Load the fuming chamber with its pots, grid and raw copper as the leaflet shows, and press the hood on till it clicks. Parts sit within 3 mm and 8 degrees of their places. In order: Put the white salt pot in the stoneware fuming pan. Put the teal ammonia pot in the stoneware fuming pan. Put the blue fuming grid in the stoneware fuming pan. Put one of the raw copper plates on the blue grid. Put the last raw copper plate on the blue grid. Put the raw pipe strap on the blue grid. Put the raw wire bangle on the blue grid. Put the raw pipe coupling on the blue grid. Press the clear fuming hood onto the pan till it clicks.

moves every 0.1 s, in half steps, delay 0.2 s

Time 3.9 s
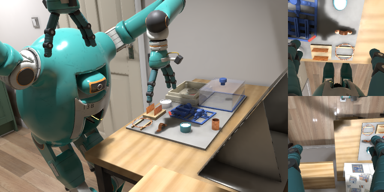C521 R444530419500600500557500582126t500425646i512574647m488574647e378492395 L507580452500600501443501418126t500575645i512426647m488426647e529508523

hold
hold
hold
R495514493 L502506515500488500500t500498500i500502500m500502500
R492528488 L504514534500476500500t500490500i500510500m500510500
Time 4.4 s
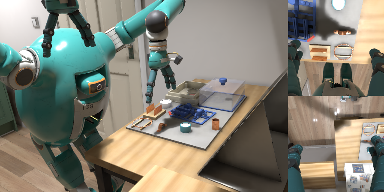C521 R445530420500600500557500582126t500425646i512574647m488574647e378492395 L507580453500600501443500418126t500575645i512426647m488426647e529508523

R489540485 L506518546500468500500t500488500i500512500m500512500
R486546482 L508520551500464500500t500489500i500511500m500511500
R485552478 L508520553500462500500t500492500i500511500m500511500
R485556475 L508522553500462500500t500493500i500511500m500511500
R485560475 L508522553500462500500t500494500i500511500m500511500
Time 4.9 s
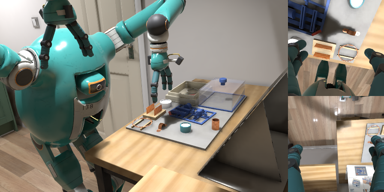C521 R441541415500600500557500582126t500425646i512574647m488574647e373497390 L508584464500600501469500405104t500562646i512440647m488440647e531508533

R482562475 L508522553500462500500t500494500i500511500m500511500e502498548
R482562475 L508520553500462500500t500494500i500511500m500511500e499498548
R482562473 L508520553500462500500t500493500i500511500m500511500e499502548
R483562474 L508522553500462500500t500492500i500504500m500504500
R483558477 L510520552500462500500t500491500i500505500m500505500
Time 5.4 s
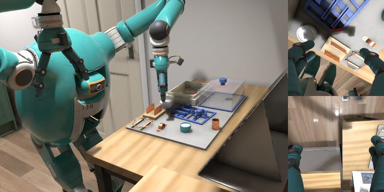C521 R437556409500600500557499582126t500425646i512574647m488574647e367508384 L510590478500600500501500400081t500553646i512455647m488455647e532508547

R485554478 L508522553501462501500t500491500
R486548479 L508520551500464500500t500501500i500501500m500501500
R489540482 L506516541500470500500t500494499i500508499m500508499
R491532486 L504512531500478500500t500497500i500501500m500501500
R494520492 L502506515501488499500i500501500m500501500
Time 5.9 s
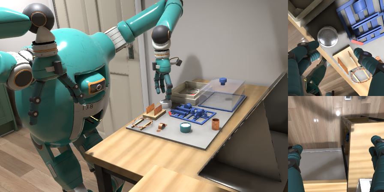C521 R433572403501600501557499582126t500425646i512574647m488574647e362516381 L513595492500600500538500407066t500545646i512461647m488461647e532511561

L500502506t500498500
L500500500
hold
Lt500499500
hold
L500504500
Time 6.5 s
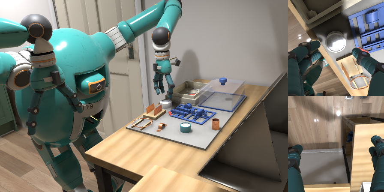C521 R432574402501600500557499582126t500425646i512574647m488574647e361518380 L513596495501600500543500409060t500540646i512463647m488463647e531512562

L503512500500500503500
L504522501
L504530501e504504490
L501532501e505506488
L500528500
L500522500t500495500i500505500m500505500
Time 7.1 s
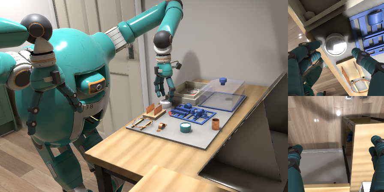C521 R432574402501600500557499582126t500425646i512574647m488574647e361518380 L514602495499600501542501409059t500539646i512463647m488463647e533513561

L500516500
L500508500t500495500i500505500m500505500
Lt500495500i500505500m500505500
L500500500t500495500i500505500m500505500
Lt500495500i500505500m500505500
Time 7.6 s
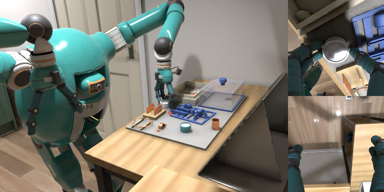C521 R432574402501600500557499582126t500425646i512574647m488574647e361518380 L514606495499600500542501409050t500534646i512467647m488467647e534515559

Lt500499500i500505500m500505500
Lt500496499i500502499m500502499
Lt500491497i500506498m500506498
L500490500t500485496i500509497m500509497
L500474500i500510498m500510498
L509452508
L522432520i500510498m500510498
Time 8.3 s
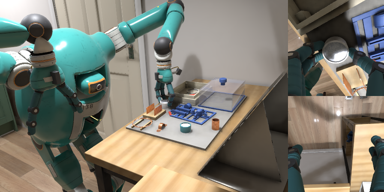C521 R432574402501600500557499582126t500425646i512574647m488574647e361518380 L514604495499600500542500409042t500530645i512471646m488471646e533514561

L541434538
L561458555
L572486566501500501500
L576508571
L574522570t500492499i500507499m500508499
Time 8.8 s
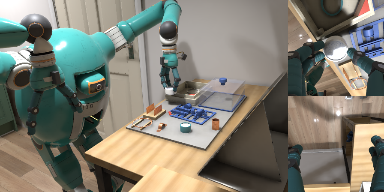C521 R432574402501600500557499582126t500425646i512574647m488574647e361518380 L524591504499600500542500409031t500524644i512475646m488475646e526515579

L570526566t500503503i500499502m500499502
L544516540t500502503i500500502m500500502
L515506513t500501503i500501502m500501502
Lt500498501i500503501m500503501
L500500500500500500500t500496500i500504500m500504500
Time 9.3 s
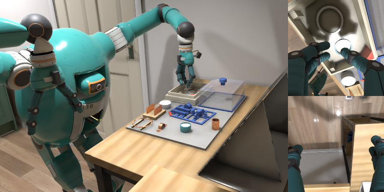C521 R432574402501600500557499582126t500425646i512574647m488574647e361518380 L540595519498600500542501409021t500519645i512480646m488481646e522521590

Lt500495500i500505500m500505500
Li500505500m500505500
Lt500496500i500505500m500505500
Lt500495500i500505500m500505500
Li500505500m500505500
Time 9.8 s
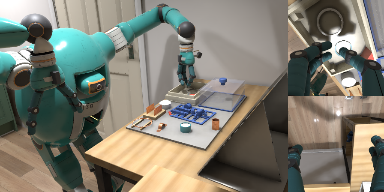C521 R432574402501600500557499582126t500425646i512574647m488574647e361518380 L540595520498600500542501409010t500513645i512486647m488486647e522521590

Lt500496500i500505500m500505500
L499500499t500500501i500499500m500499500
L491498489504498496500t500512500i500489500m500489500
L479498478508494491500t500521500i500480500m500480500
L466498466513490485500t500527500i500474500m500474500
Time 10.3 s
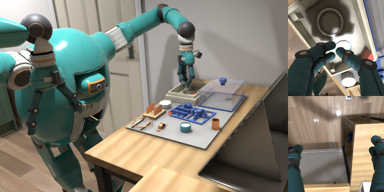C521 R432574402501600500557499582126t500425646i512574647m488574647e361518380 L540595519499600501543501410001t500509646i512491647m488491647e522520589

L456498457519486479500
L452498451519484476500
L451498450519484476500e533466384
L451498450519484476500
L448496450517486475500
